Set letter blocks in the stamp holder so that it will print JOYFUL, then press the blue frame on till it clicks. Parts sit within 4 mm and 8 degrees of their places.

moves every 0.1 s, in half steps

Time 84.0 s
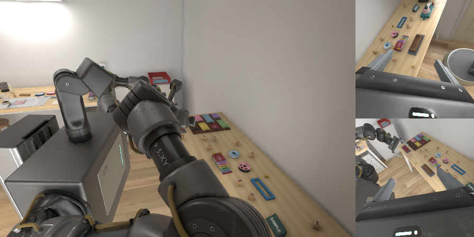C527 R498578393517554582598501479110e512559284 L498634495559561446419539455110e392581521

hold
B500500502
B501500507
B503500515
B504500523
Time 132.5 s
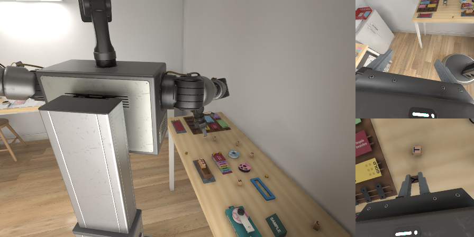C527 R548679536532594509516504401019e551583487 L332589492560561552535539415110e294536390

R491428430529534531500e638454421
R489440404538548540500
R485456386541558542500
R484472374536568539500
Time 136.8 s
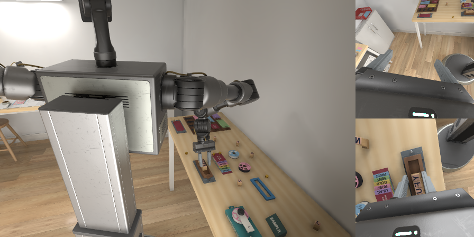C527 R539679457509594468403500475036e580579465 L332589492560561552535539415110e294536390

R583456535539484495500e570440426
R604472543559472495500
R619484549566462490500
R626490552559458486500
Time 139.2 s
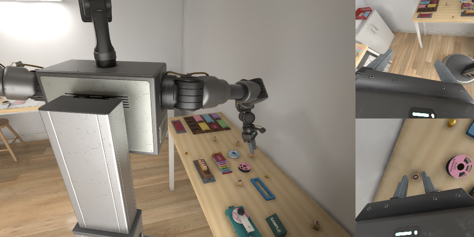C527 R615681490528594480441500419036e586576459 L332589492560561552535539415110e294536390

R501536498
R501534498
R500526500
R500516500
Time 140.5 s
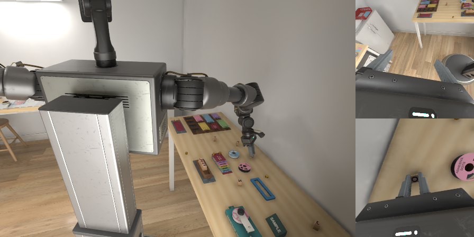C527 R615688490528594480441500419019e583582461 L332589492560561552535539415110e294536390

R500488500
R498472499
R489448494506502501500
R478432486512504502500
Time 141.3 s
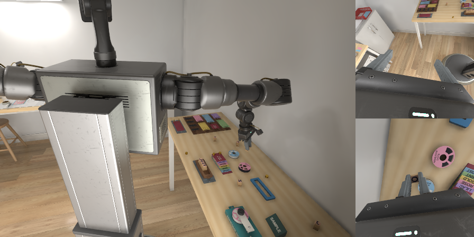C527 R602670483526597505434521428019e599569435 L332589492560561552535539415110e294536390

R383474443550528508500
R373488440535532511500
R371496440517534516500
R371502440504534518500
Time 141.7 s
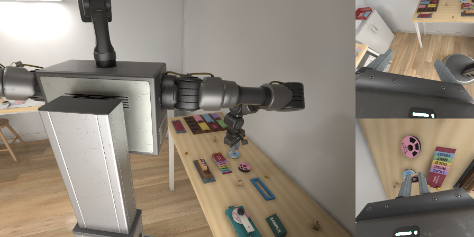C527 R578667472522595521419530449019e603568421 L332589492560560552535539415110e294536390

R372506438485536519500e481514580
R372508438463538519500e460512637
R380510440444538516500e442506666
R389510444435534511500e422502671
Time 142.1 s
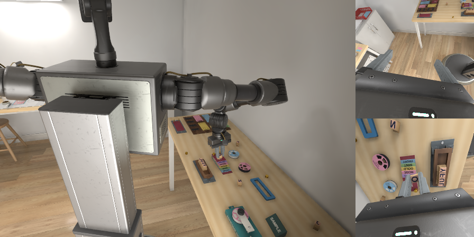C527 R555668460513599494407510466019e597570440 L332589492560561552535539415110e294536390

R402516451441528505500e421506646
R417522456455518504500e431520606
R439528466474510502500
R462530478487504502500
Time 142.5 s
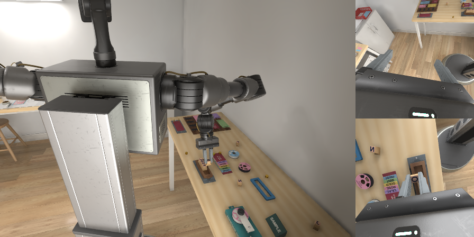C527 R541672453509594468403501475019e584573462 L332589492560561552535539415110e294536390

R481522490
R492516498
hold
hold
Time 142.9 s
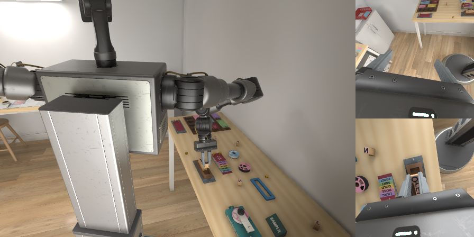C527 R539675452508594467403500475019e582576464 L332589492560561552535539415110e294536390

R500500500
hold
hold
hold
R500512500
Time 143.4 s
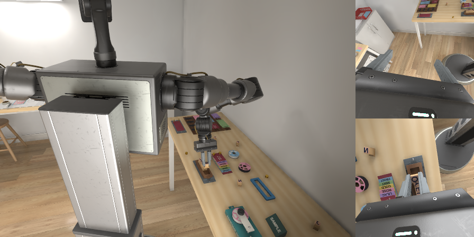C527 R539675452508594467403500475019e582576464 L332589492560561552535539415110e294536390

R500524500
R500532500
R502530501
R499526502
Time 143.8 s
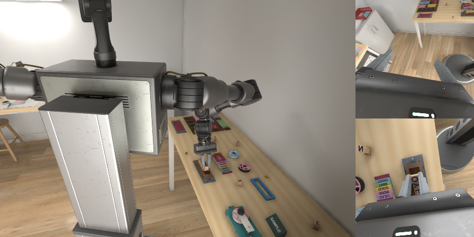C527 R539680452508594467403500475019e581580464 L332589492560561552535539415110e294536390

R499522502
R498514504
R501508503
R499504502
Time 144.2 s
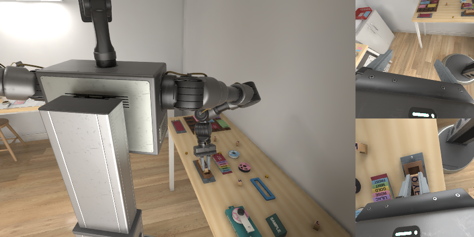C527 R539683453508594467403500475019e580582464 L332589492560561552535539415110e294536390

hold
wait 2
R500502500500502500517
hold
hold
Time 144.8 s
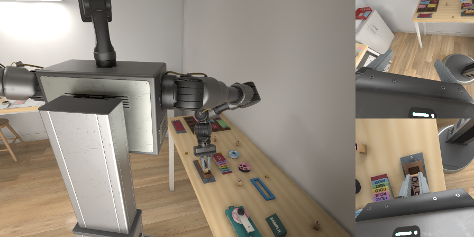C527 R539683453508594467403500476021e580582464 L332589492560561552535539415110e294536390

hold
hold
hold
R500492500
R500478500
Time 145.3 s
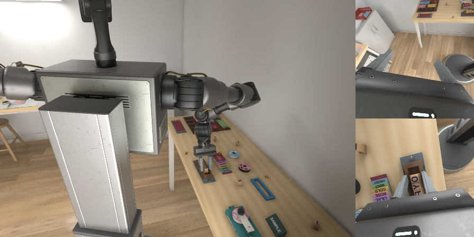C527 R539683453508594467403500476036e580582464 L332589492560561552535539415110e294536390

R511462492503498499500
R531450476
R562450455513494498500
R589462434525490495500e582458383
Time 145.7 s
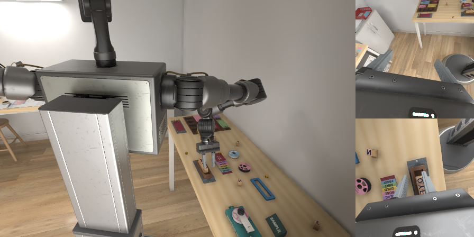C527 R544675449509595470403501475036e587576457 L332589493560561552535539415110e294536390

R605478420536484492500
R612490416542480488500
R606496418539478486500
R608498419530476486500
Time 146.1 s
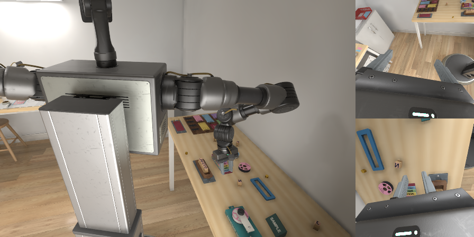C527 R564672434517598496407514465036e602571422 L332589492560561552535539415110e294536390

R612496416516476486500
R619496415505478487500
R621498415494478490500
R621500415489478492500
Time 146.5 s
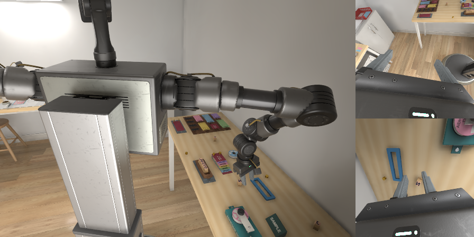C527 R586672418525597504415524453036e601560382 L332589492560560552535539415110e294536390

R621500415484476492500
R621500412481478493500
R621500412475478496500
R621500412470480502500
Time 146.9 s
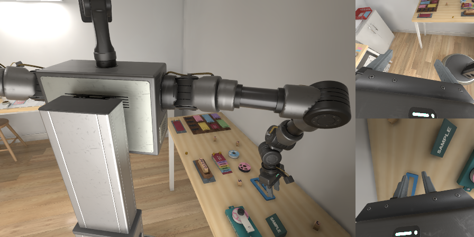C527 R608672402529596496424521439036e597553369 L332589492560560552535539415110e294536390

R620500414468482506500e504498509
R613504417469486507500e509508518
R609510421474488507500e511514526
R592518431484490505500
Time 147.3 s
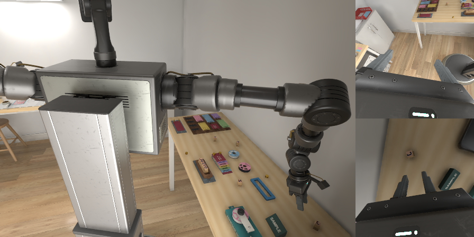C527 R630673386526595480430504429036e598553372 L332589492560561552535539415110e294536390

R577522443489494503500
R552526462
R531524480
R512518490e507508526
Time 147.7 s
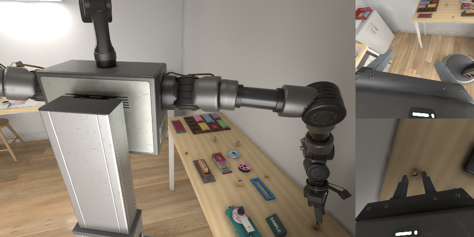C527 R642678377525594477432500427036e601557379 L332589492560561552535539415110e294536390

R504512497
hold
hold
hold
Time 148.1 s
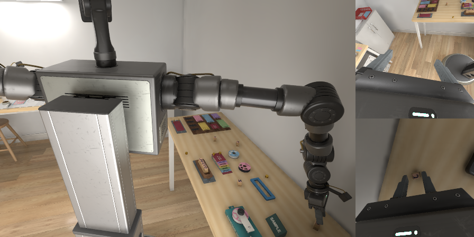C527 R642679377525594477432500427036e601557380 L332589492560561552535539415110e294536390

R501508498
R501520498
R501532498
R503538499e513524545
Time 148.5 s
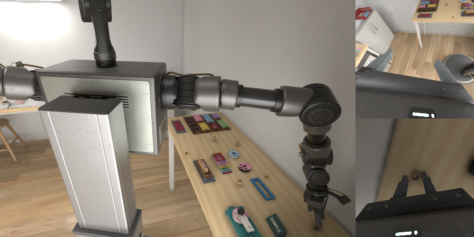C527 R642683377525594477432500427036e602559383 L332589492560561552535539415110e294536390

R501532498e510524541
R499526497
R498516499
R499510502
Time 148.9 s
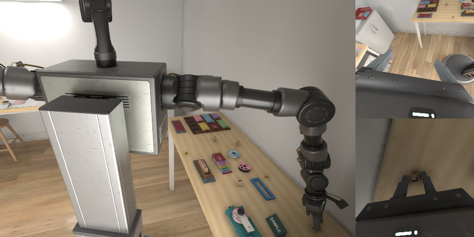C527 R643688376525594477432500427036e603563390 L332589492560561552535539415110e294536390

hold
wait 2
R500500500500500500464
hold
hold
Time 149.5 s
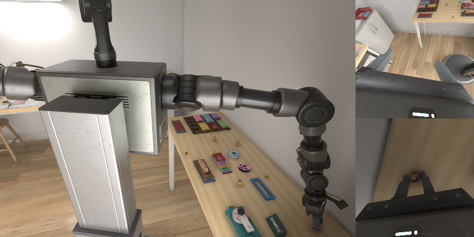C527 R643688377525594477432500427025e603564390 L332589492560561552535539415110e294536390

hold
hold
hold
R500492500
R500478500
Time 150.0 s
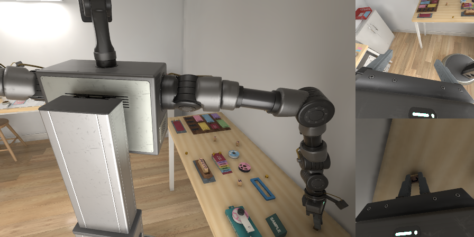C527 R643688377525594477432500427019e603564390 L332589492560561552535539415110e294536390

R493454505e496458469 Le500500500
R481430510503502499500e489436451
R457418527506504497500
R427420550514508494500
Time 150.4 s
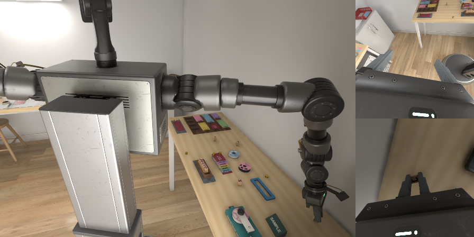C527 R639677379526594478431502428019e601553382 L332589492560561552535539415110e294536390

R400438570522510493500
R386460580529514492500
R379482585531516493500
R378494587530518495500e496504487
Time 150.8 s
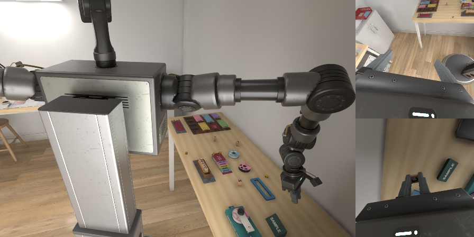C527 R619667393530595491426517435019e597543373 L332589492560560552535539415110e294536390

R377500589527520500500
R375502588522522505500
R374502585518522509500
R376502586514520512500
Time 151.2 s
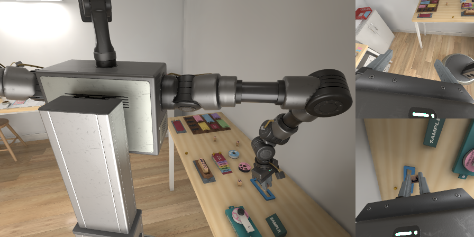C527 R596667409528596501418525449019e599548377 L332589492560561552535539415110e294536390

R376502586507520517500
R378502587498522521500
R379504585483524523500
R381504585470526518500e501620697
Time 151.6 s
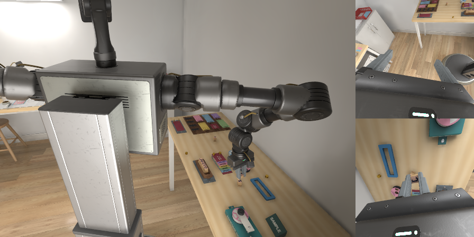C527 R572668425515599499409514461019e604564396 L332589492560561552535539415110e294536390

R388504581462526512500e474596730
R392504581461522502500e446558750
R398510575465516498500e424528736
R410516564474510498500e419508690
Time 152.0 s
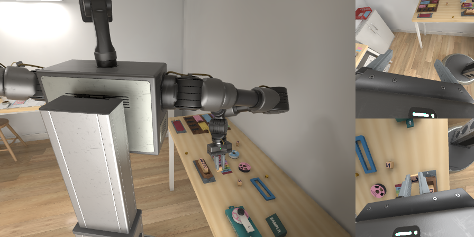C527 R551669440509596474404502473019e596577440 L332589492560561552535539415110e294536390

R429524549485506499500e430500633
R455528530493504501500e448500583
R476528517e469500547
R490520506
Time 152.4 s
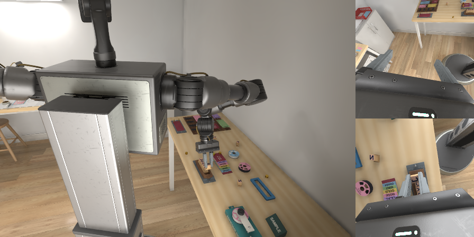C527 R541674447509594467403501475019e585577460 L332589492560561552535539415110e294536390

R496512503
hold
hold
hold
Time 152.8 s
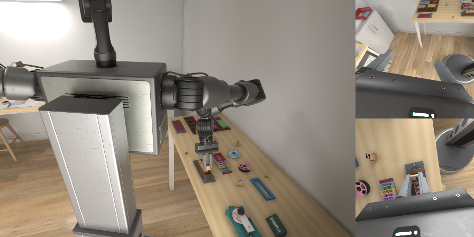C527 R540675448508594467403500476019e584578460 L332589492560561552535539415110e294536390

hold
R500512500
R500524500
R500530500
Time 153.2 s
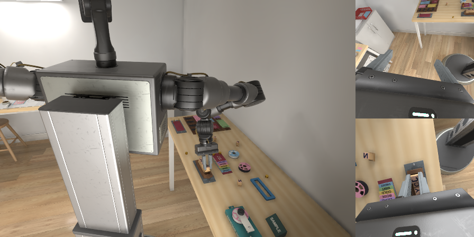C527 R540678448508594467403500475019e584579460 L332589492560561552535539415110e294536390

R501530498
R500526500500500500500
R500522500
R501516503
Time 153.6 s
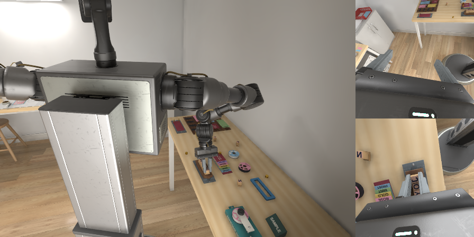C527 R540683448509594467403500475019e583583460 L332589492560561552535539415110e294536390

R500510504
hold
hold
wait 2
R500502500500500500540
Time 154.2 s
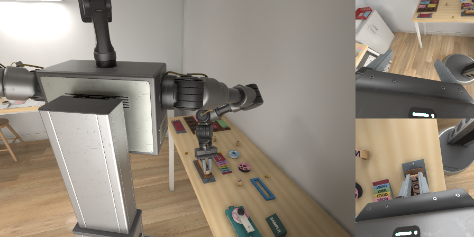C527 R540684448509594467403500475019e582584460 L332589492560561552535539415110e294536390

R500502500500500500540
R500502500500500500540
R500502500500500500540
R500500500500500500531
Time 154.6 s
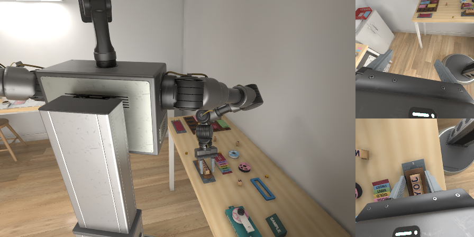C527 R540684448509594467403500475059e582584461 L332589492560561552535539415110e294536390

hold
hold
hold
R500498500
R500486500
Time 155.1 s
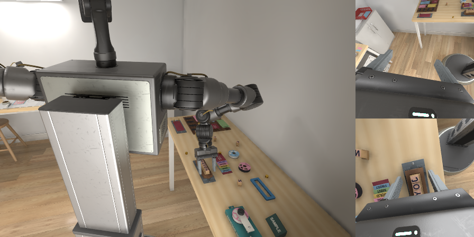C527 R540684448509594467403500475068e582584461 L332589492560561552535539415110e294536390

R504470497
R524454492507500499500
R551448484518498496500
R585458472543496491500
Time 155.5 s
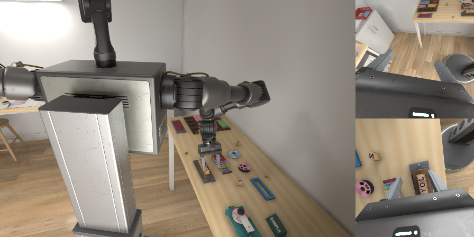C527 R546675447510596474403503475068e587578455 L332589493560561552535539415110e294536390

R606472465561496487500
R626482458558496485500
R637488454540498485500
R643494455515498488500
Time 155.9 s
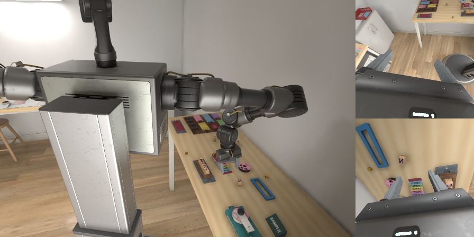C527 R569672439519598506405520477068e603571417 L332589492560560552535539415110e294536390

R644500458496500491500
R638508461469502504500
R630514462450504514500
R612520468449506521500
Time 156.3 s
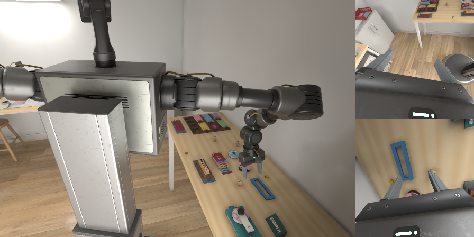C527 R595674431515598485404511474068e604565400 L332589492560560552535539415110e294536390

R590526475459506519500
R559530481476504512500
R535528489488502505500e499510540
R514522494496500500500e499506524
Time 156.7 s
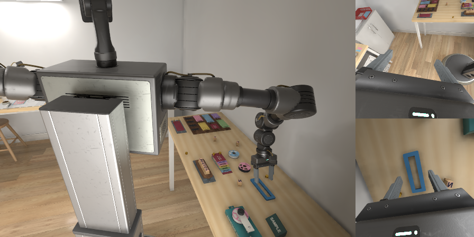C527 R606679428508595470403500476068e604567409 L332589492560561552535539415110e294536390

R504512500e499504515
R500506500
R500502500500500500500
hold
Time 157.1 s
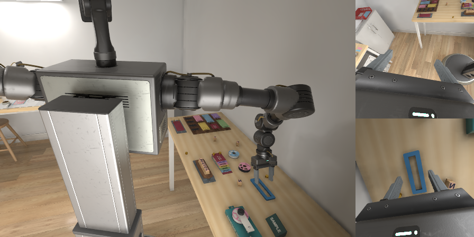C527 R606680428508595470403500475068e604568409 L332589492560561552535539415110e294536390

hold
hold
R500510500
R501524498
R501538498
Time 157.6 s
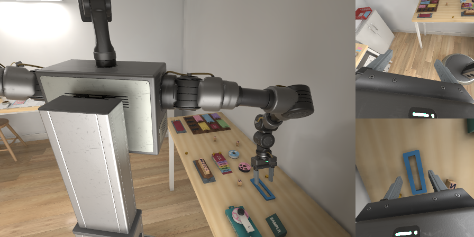C527 R606682428508595470403500475068e604569411 L332589492560560552535539415110e294536390

R501544498
R500540500
R500530500
R499518502
